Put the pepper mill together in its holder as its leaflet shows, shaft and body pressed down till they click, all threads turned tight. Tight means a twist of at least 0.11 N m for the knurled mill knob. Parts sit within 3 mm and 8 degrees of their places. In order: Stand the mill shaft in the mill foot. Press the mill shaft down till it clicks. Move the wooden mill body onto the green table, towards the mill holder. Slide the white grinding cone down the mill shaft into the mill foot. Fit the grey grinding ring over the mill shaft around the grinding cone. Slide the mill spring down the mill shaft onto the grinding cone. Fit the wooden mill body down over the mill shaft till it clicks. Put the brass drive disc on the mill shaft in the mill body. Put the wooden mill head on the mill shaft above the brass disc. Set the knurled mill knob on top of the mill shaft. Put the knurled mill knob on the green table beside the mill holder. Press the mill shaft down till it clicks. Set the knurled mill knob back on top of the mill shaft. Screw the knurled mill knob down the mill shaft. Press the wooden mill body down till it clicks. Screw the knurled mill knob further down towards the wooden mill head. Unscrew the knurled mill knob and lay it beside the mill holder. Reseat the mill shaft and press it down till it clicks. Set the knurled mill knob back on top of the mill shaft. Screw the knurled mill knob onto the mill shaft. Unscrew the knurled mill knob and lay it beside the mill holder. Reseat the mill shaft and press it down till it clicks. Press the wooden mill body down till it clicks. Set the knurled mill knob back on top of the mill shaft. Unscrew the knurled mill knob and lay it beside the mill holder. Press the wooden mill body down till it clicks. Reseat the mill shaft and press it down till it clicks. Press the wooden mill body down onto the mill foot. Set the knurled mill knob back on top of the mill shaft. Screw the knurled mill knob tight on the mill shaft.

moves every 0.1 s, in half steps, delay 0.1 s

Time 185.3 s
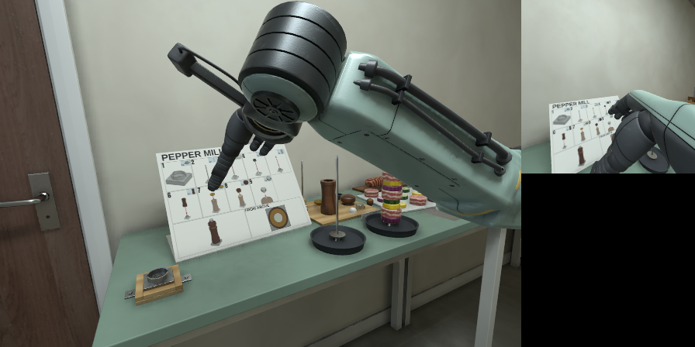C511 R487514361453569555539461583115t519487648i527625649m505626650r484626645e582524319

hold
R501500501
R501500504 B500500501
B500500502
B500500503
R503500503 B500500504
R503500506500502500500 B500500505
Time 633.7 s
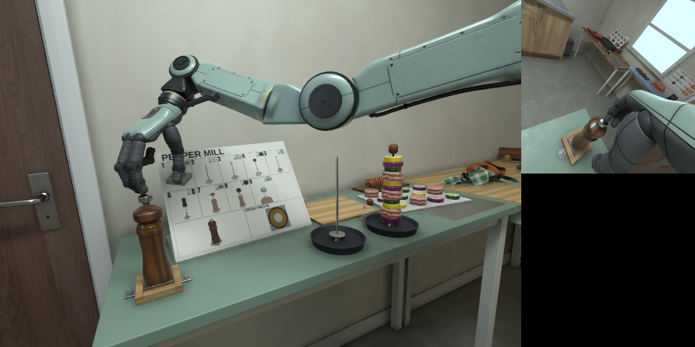C511 R444526381500600500439500420066t520513648i530599650m508598650r487548579e533492372

Ri500499500
R500496500
hold
hold
hold
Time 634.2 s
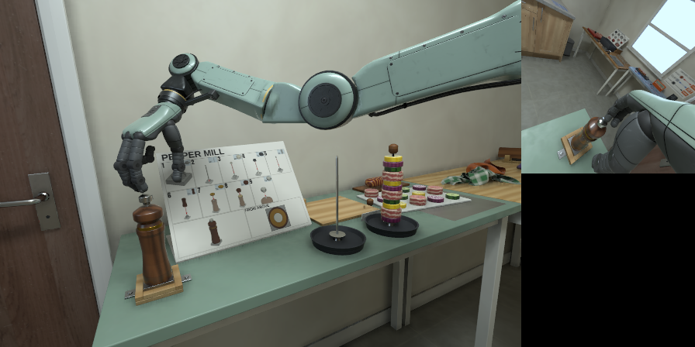C511 R444525381500600500439500420066t520513648i530599650m508598650r487548579e532492372

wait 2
R498496494
R494492487
R490492477
R488498468
R488508468
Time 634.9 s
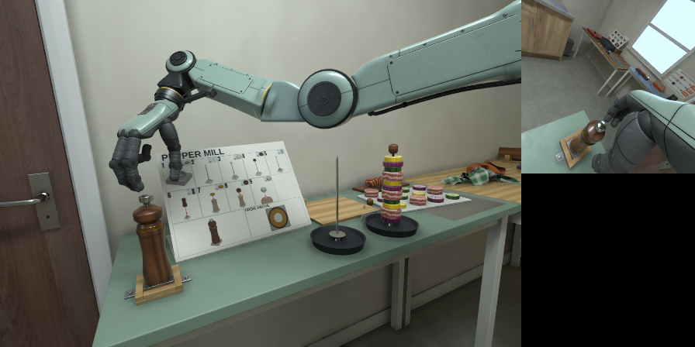C511 R443524377500600500439500420066t520513648i530598650m508598650r487548579e531492370

R489512472
R493508482
hold
hold
hold
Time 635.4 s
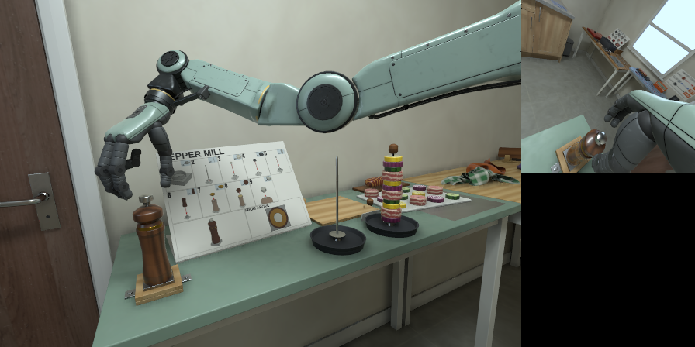C511 R441526372500600500439500420066t520513648i530598650m508598650r487548579e531493367

R500510497t500504500i501496500m500496499
R498518494t500507500i501493500m500492499
R498520494t500510500i500490500m500490500
R500516497t500511500i500489500m500489500
R500512500t500510500i500490500m500494500
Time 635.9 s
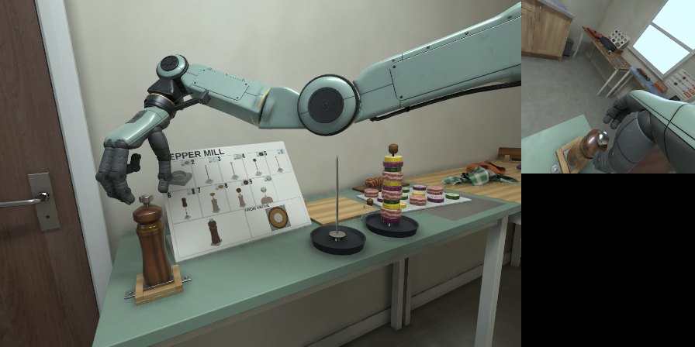C511 R440529371500600500439500420053t520520649i531592650m508591649r487548579e531495367

R500506500t500508500i500496500m500495500
R500504500t500502500i500497500m500497500
Rt500498500i500501500m500500501
Rt500504499i500497500m500498499r500500499
Rt500501500i500499500m500499500r500500501
